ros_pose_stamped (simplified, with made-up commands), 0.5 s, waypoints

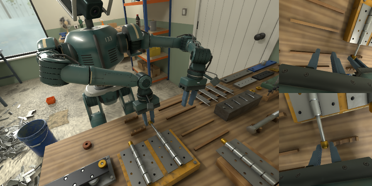R 422 111 43, 15 0 -99, 1 -100 0, 24. L 467 289 111, 9 -25 -96, -1 -97 25, 32. Base. Camera 820 -66 509, -77 28 -57, 41 91 -10
right_pose: {position: {x: 0.4222, y: 0.1111, z: 0.0426}, orientation: {x: 0.997, y: 0.007, z: 0.077, w: 0.001}}
right_gripper: {position: 0.0236}
left_pose: {position: {x: 0.4672, y: 0.2891, z: 0.1112}, orientation: {x: 0.991, y: 0.002, z: 0.045, w: 0.127}}
left_gripper: {position: 0.0319}
base: {forward: 0.0000, left: 0.0000, turn_left: 0.000}

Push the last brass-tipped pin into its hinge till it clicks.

right_pose: {position: {x: 0.4124, y: 0.1113, z: 0.0406}, orientation: {x: 0.997, y: 0.008, z: 0.077, w: 0.001}}
right_gripper: {position: 0.0000}
left_pose: {position: {x: 0.4672, y: 0.2892, z: 0.1113}, orientation: {x: 0.991, y: 0.002, z: 0.045, w: 0.127}}
base: {forward: -0.0001, left: 0.0000, turn_left: 0.000}
